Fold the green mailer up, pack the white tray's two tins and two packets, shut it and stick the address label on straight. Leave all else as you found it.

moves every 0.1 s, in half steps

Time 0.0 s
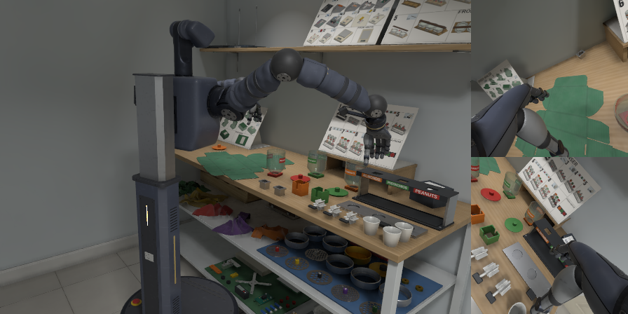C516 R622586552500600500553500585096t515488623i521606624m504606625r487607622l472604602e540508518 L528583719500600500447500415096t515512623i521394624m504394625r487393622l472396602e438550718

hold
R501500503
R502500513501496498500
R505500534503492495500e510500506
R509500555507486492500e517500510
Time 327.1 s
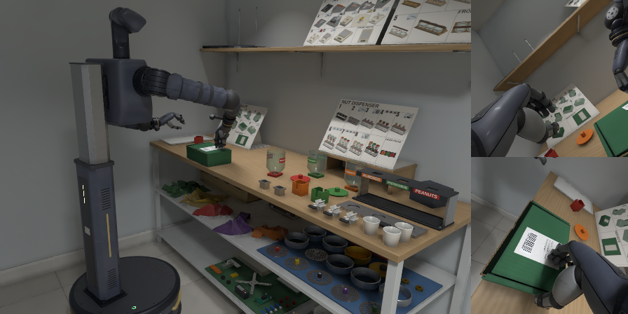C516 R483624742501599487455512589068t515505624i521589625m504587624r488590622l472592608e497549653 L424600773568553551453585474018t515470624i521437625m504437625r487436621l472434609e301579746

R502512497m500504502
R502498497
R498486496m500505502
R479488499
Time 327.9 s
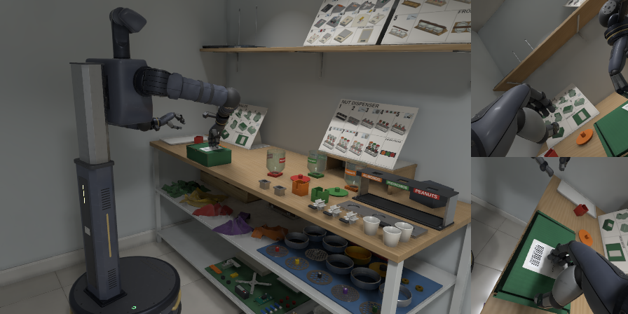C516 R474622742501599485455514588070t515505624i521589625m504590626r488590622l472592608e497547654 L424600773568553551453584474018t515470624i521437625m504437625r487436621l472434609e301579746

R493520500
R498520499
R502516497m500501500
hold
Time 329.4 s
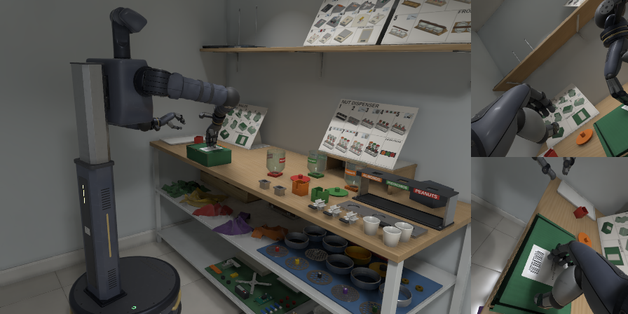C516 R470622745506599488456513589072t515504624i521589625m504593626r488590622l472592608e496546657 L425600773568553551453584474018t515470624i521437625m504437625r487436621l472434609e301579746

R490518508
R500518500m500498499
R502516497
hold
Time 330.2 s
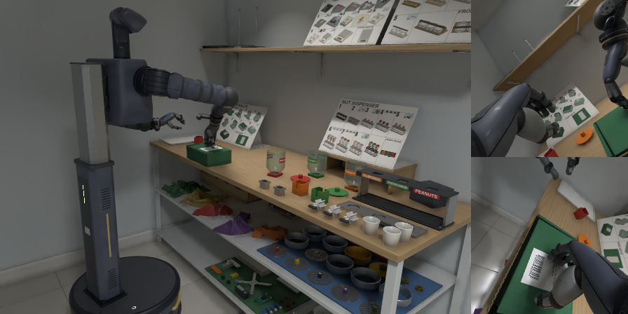C516 R468623746507599488456514589070t515504624i521589625m504589625r488590622l472592608e496546658 L424600773568553551453584474018t515470624i521437625m504437625r487436621l472434609e301579746

R453494465e510484487
R464510474
R489518491m499500500
R500520500
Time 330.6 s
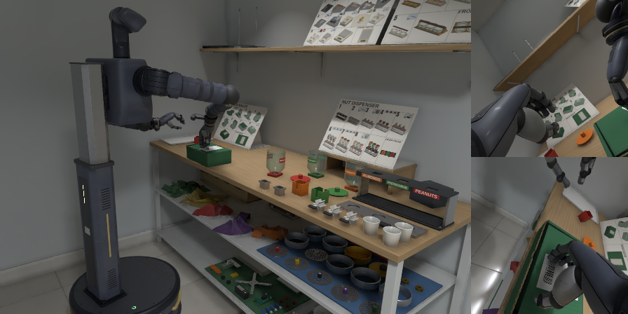C516 R462624741508599488456514589069t515504624i521589626m504589625r488590622l472592608e497545656 L424600773568553551453584474018t515470624i521437625m504437625r487436621l472434609e301579746

R502514501
Ri500502499
Rm500502500
R504500498
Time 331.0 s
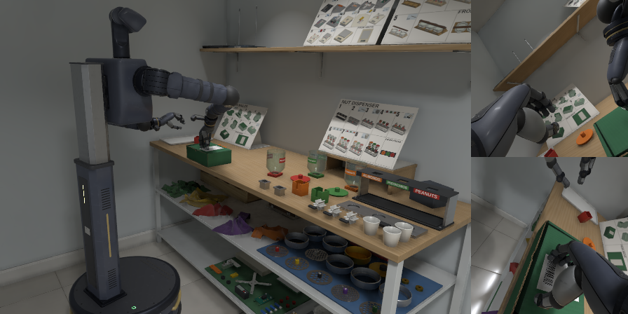C516 R461624741507599490456512589068t515504624i521588625m504588625r488590622l472592608e497546656 L424600773568553551453584474018t515470624i521437625m504437625r487436621l472434609e301579746

R506486494i501503500
R516484481m500501501
R525494466i500500501
R519508472i500499500m500499500
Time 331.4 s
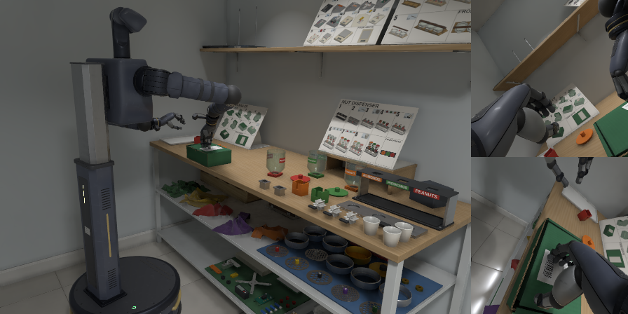C516 R465622737508599488456514589071t515504624i521590625m504590626r488590622l472592608e499544652 L424600773568553551453584474018t515470624i521437625m504437625r487436621l472434609e301579746

R506518490
R500518500
R499514502
Rm500502500
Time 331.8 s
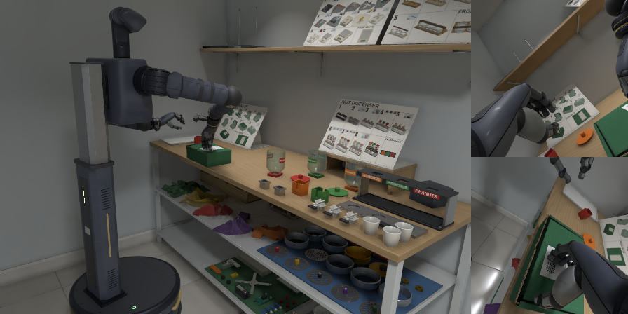C516 R465624736507599489456513589067t515504624i521587625m504587625r488590622l472592608e499545651 L424600773568553551453584474018t515470624i521437625m504437625r487436621l472434609e301579746

R502510497m500504501
R501498498i500503501e501490503
R503486495m500504501e503482502
R514486480
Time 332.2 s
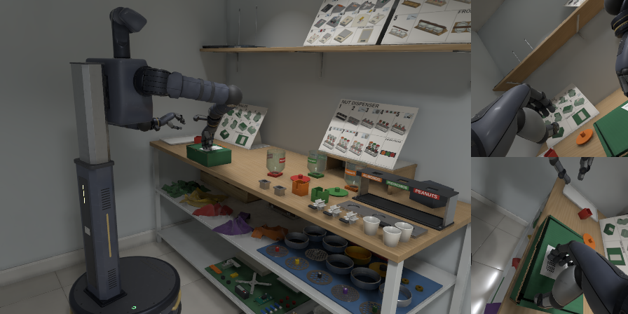C516 R466623736507599489456514589071t515504624i521590626m504590626r488590622l472592608e500544651 L424600773568553551453584474018t515470624i521437625m504437625r487436621l472434609e301579746

R525494466i500499500m501500500
R518506474m500499500
R508518491
R502518501
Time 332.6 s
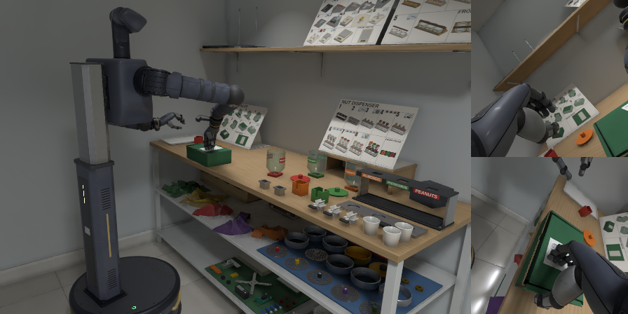C516 R469624730508599488456514589070t515504624i521589626m504590626r488590622l472592608e501544646 L424600773568553551453584474018t515470624i521437625m504437625r487436621l472434609e301579746

R499514502
Ri500501499m500501500
Ri500503499m500502500
R502500497m500503500
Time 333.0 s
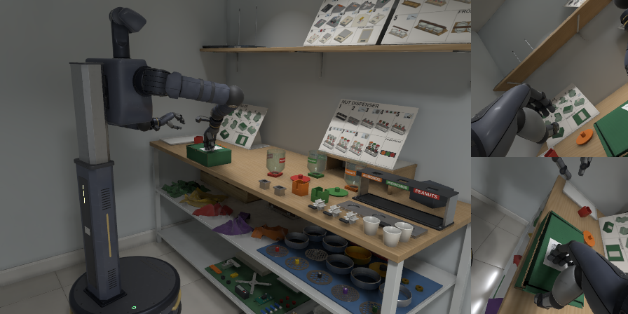C516 R469624731507599490456512589068t515505624i521587625m504588625r488590622l472592608e501544646 L424600773568553551453584474018t515470624i521437625m504437625r487436621l472434609e301579746

R506486501
R527484521
R545492534m500499500
R532508524i500499500m500499500
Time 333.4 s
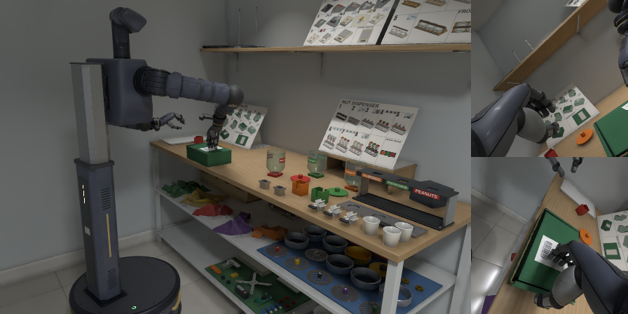C516 R475622735508599488456514589071t515504624i521590625m504590625r488590622l472592608e501544647 L424600773568553551453584474018t515470624i521437625m504437625r487436621l472434609e301579746

R511518509
R502518501e497504505
R501514498e498500503
Ri500501501
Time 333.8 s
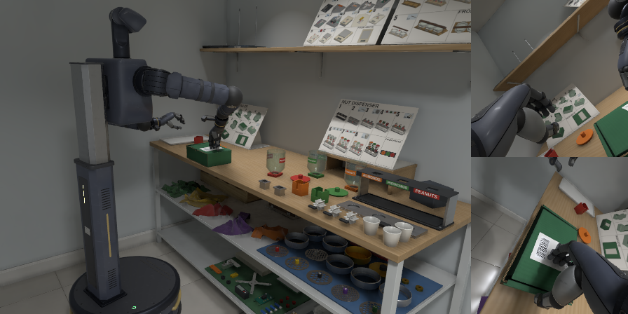C516 R476624736507599489456513589069t515504624i521589625m504588624r488590622l472592608e500545649 L424599773568553551453585474018t515470624i521437625m504437625r487436621l472434609e301579746

Rm500502501
hold
Rm500503501
hold
Ri499502500
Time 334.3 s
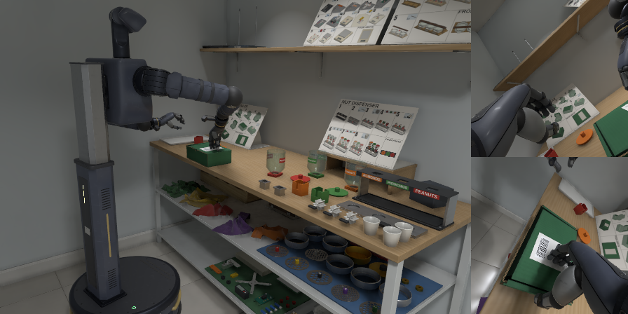C516 R476624736507599490456512589069t515504624i521588626m504588625r488590622l472592608e500545648 L424600773568553551453584474018t515470624i521437625m504437625r487436621l472434609e301579746

R501508494 Lt500505500i500495500m500495500r500495500l500495500
R505474487m499504501 Lt500513500i500487500m500487500r500489500l500487500
R513438478t500496500i499506500m500507501r500504500l500503499 Lt500521500i500479500m500481500r500482500l499480500
R526428457t500487500i500512500m500512500r500513500l500508496 Lt500525500i500475500m500478500r500477500l499477498
